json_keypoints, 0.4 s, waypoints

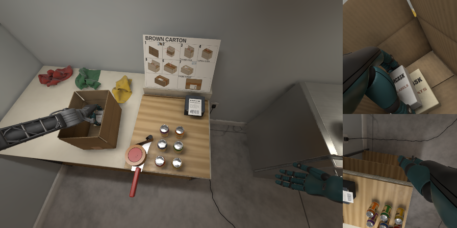R 349 -333 1128, 42 85 -31, -6 -32 -95, 30, tips 56 103 75, 27 143 97, 5 153 102, -18 145 97. L 511 503 866, 0 0 -100, -98 -21 0, 75, tips 15 -1 126, 23 -91 125, 6 -92 126, -10 -43 56. Base. Head 10 62. Camera 223 11 1597, 46 8 -88, 17 -98 0
{"right": {"points": [298.5, -435.1, 1165.5, 350.6, -325.0, 1151.5, 347.5, -340.8, 1104.5], "thumb": [55.7, 103.4, 74.9], "index": [26.5, 142.9, 96.8], "middle": [4.7, 153.1, 101.7], "ring": [-17.9, 144.9, 97.1]}, "left": {"points": [510.6, 503.5, 985.7, 464.1, 493.2, 865.7, 557.2, 513.7, 865.7], "thumb": [14.9, -1.3, 125.7], "index": [23.3, -91.3, 125.4], "middle": [6.1, -91.9, 125.6], "ring": [-10.2, -42.5, 56.2]}, "base": [0.0, 0.0, 0.000], "head": [0.174, 1.082]}

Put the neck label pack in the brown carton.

{"right": {"points": [298.5, -434.9, 1164.9, 350.7, -324.9, 1151.0, 347.6, -340.4, 1104.3], "thumb": [56.3, 103.0, 75.0], "index": [26.4, 142.4, 97.2], "ring": [-17.9, 145.5, 97.3]}, "left": {"points": [510.6, 502.8, 966.5, 471.5, 494.2, 846.4, 550.1, 511.4, 846.6], "thumb": [15.8, -17.9, 126.7], "index": [22.9, -80.7, 126.1], "middle": [6.0, -84.5, 125.1], "ring": [-10.2, -42.1, 56.4]}, "base": [0.0, 0.1, 0.000]}
